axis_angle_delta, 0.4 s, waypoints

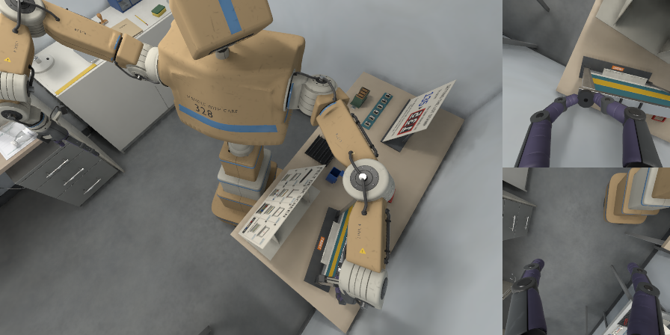R 317 -488 447, 0 0 -100, 0 100 0, 126, tips 0 -74 146, 0 74 147. L 475 488 318, 0 0 -100, -99 -14 0, 20, tips 0 18 145, 0 -18 145. Base. Camera 516 261 1149, -38 -17 -91, -29 96 -5

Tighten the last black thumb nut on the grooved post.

right position: 0.0 0.0 0.0; rotation: -0.93 -0.35 -0.10 0.1
left position: -0.1 0.0 0.1; rotation: -0.01 -0.01 -1.00 49.8; gripper: 0.5; thumb: 0.0 -3.1 -1.7; index: 0.0 4.4 -2.9
base: 0.0 0.0 0.0
